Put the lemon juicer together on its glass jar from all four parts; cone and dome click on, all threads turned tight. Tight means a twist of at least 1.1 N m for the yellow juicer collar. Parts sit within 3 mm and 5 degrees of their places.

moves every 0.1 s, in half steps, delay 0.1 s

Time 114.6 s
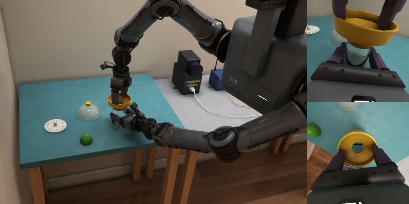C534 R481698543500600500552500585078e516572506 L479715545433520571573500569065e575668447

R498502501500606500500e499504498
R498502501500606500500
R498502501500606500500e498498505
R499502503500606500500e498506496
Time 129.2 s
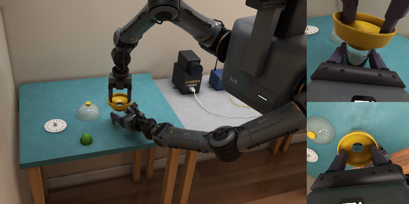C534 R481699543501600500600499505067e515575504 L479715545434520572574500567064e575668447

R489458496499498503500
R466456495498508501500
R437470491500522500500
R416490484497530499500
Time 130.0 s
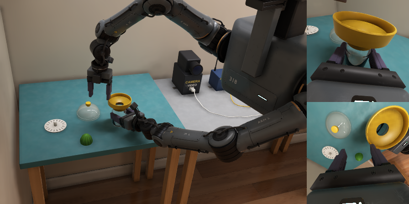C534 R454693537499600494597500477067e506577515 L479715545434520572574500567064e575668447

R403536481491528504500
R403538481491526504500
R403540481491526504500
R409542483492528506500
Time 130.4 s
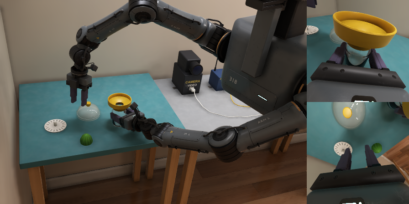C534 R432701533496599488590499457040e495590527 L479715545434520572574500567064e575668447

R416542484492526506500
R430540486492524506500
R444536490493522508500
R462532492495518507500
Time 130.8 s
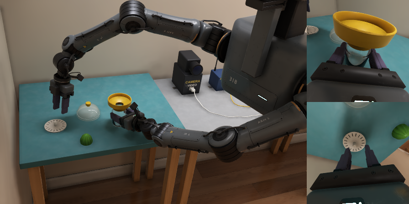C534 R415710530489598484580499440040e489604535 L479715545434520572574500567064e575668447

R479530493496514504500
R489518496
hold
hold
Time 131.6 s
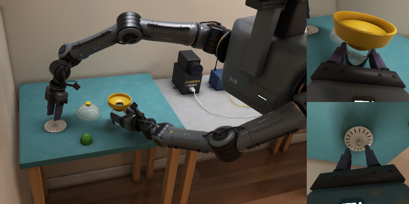C534 R412718528485597483575500434040e488611534 L479715545434520573574500567064e575668447

R503534496500500500460
R502528499
R500522500
R500514500
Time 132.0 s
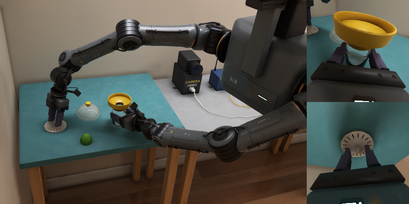C534 R412725528485597483575500434033e488618534 L479715545434520572574500567064e575668447

hold
hold
hold
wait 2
R500480500501500502500
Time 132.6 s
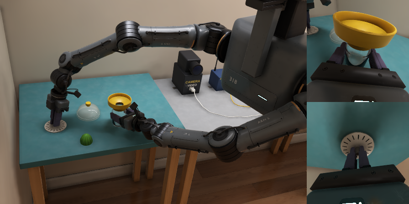C534 R412725528485597483575500434012e488618534 L479715545434520572574500567064e575668447

R501458502
R507438501500496500500
R520426504500492500500
R537422506500490500500
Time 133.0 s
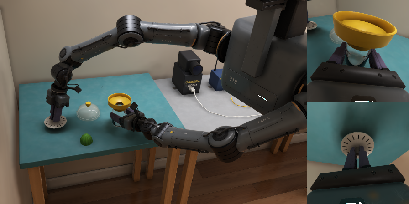C534 R413715528484597483576501435012e490606530 L479715545434520572574500567064e575668447

R555424511502488499500e528422462
R572434514501486497500
R581444515499484498500
R587454517499484498500
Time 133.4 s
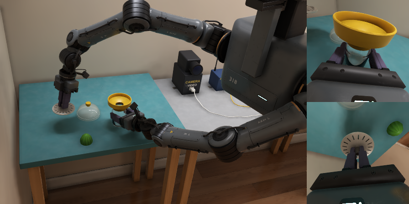C534 R426699531486597481582501443012e497589521 L479715545434520573574500567064e575668447

R591462517501486497500
R595468520502484499500
R597474519502484499500
R598480518499484498500
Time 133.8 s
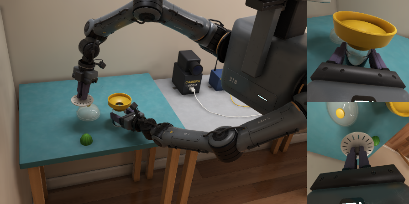C534 R447691535488597480588501453012e506578514 L479715545434520573574500567064e575668447

R597484519499484498500
R592488519501484497500
R587494517501484497500
R577500515500484500500
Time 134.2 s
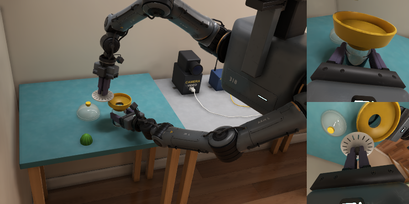C534 R468687539491597479593501464012e513573509 L479715545434520573574500567064e575668447

R564506513500486500500
R545514509501488497500
R528520506501490497500
R513514503500494500500
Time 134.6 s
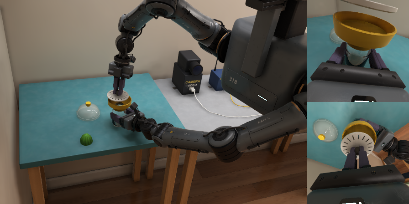C534 R480689542494597478596500473012e513574508 L479715545434520572574500567064e575668447

hold
R500502500
hold
R500500500
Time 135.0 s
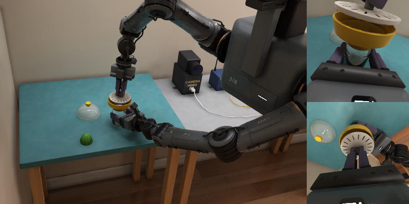C534 R481690542494597478597501475012e512574508 L479715545434520572574500567064e575668447

hold
R500502500
R500506500499500498500
R498510501
R498512501
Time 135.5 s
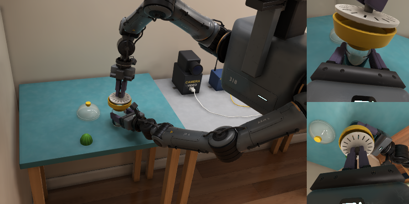C534 R481692542494597478597500475012e511575508 L479715545434520572574500567064e575668447

R500512500
R500510500
R500510500
R502512499
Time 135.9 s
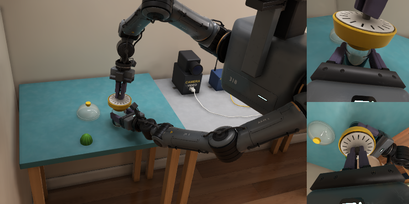C534 R481694542494597478597500475012e510577509 L479715545434520573574500567064e575668447

R502512499
R502510499
R500510500
hold
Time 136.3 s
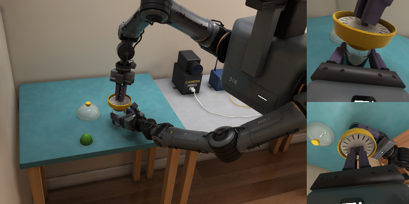C534 R481697542494597478597500475012e509579509 L479715545434519573574500567064e575668447

R500500500 L500500500500500500500
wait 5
R500500500500500500518
hold
hold
hold
hold
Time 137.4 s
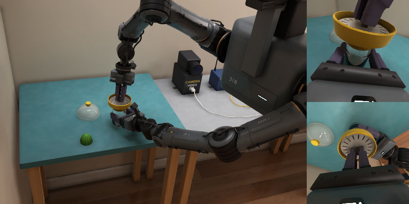C534 R481697542494597478597500475021e509579509 L479715545434519573574500567064e575668447

hold
hold
R499486498
R496462496
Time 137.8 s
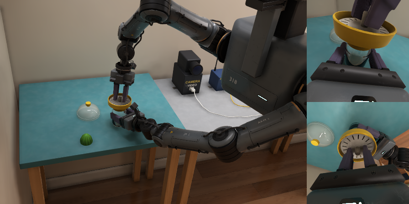C534 R481696542494597478597500475030e510578508 L479715545434519573574500567064e575668447

R480458478500498500500
R460474455500494500540
R446500437500494500540
R441526431502494499540
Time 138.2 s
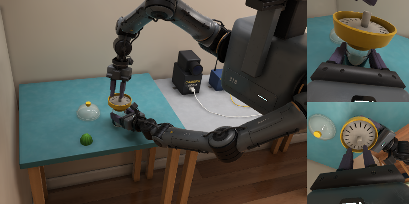C534 R475689535495597478597500478030e514576505 L479715545434519573574500567064e575668447

R439542432502494499538
R438550435
R443552439500496500500
R447550444501496502500
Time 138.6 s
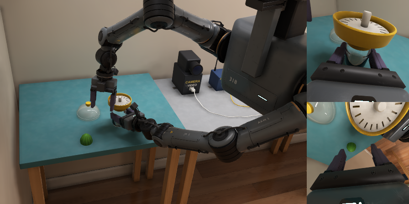C534 R461699520497598479598499481074e510585502 L479715545434519573574500567064e575668447

R454548449501496502500
R462542459e485548492
R469536469501498502500e489550487
R477530476501496502500
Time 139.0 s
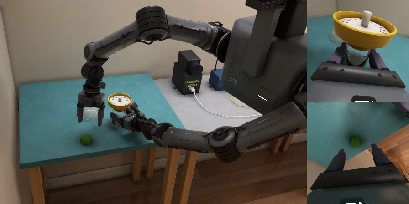C534 R452709509497598479599500484074e507596500 L479715545434519573574500567064e575668447

R486518485
R493506495
R498502501
hold
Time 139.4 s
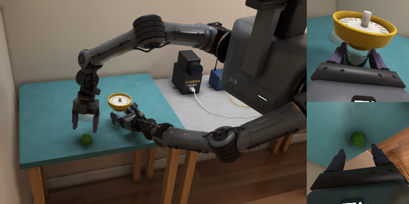C534 R449712507497598480599500485074e506598500 L479715545434519573574500567064e575668447

hold
hold
R504514498
R505532497
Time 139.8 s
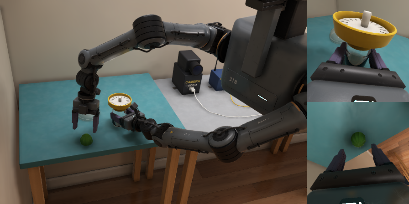C534 R449714507497598480599500485074e506599499 L479715545434519573574500567064e575668447

R505540497499500498500
R502540499
R500536500e496534496
R500532500500500500460e501540488
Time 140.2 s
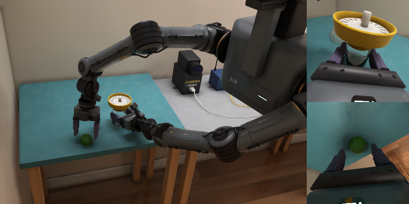C534 R450722507498598479599499485074e504606500 L479715545434519573574500567064e575668447

R499524498500500500460
R502518499500500500460
R500510500501500502460
R500504500500500500460
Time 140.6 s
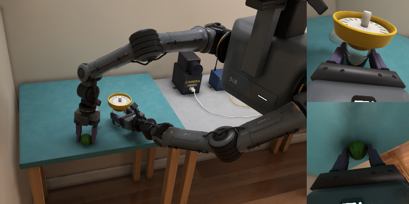C534 R450726506497598480599500485049e504610498 L479715545434519573574500567064e575668447

R500502500500500500490
R500502500500500500490
R500502500500500500490
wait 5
R500482500501500502500
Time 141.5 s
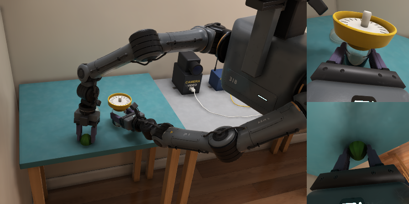C534 R450726506498598479599499485049e504610499 L479715545434519573574500567064e575668447

R501458502
R504434504501498502500
R511422513500496500500
R521414525499494498500
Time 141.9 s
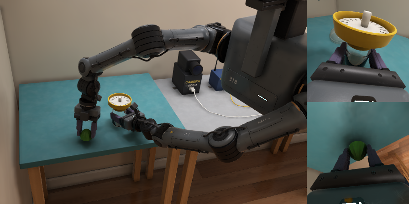C534 R451716507496598480599501486049e507601497 L479715545434519573574500567064e575668447

R533414539499494498500
R545422549500494500500
R552434559500492500500
R557444565502492499500
